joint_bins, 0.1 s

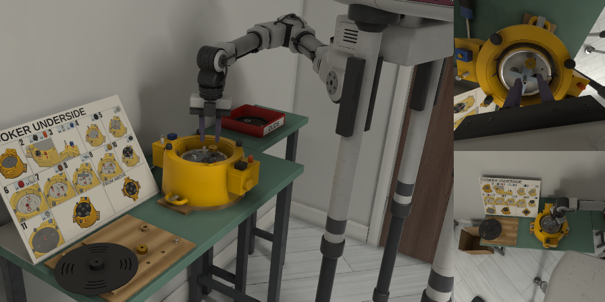R joints 26 100 -89 131 -82 84 147, 521 230 922, 0 0 -100, -69 -73 0, 31. Torso joints 634. Base. Camera -462 1044 1447, 68 -61 -41, -65 -76 4

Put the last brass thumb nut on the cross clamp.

111 126 128 122 127 130 100 71 128 128 128 128
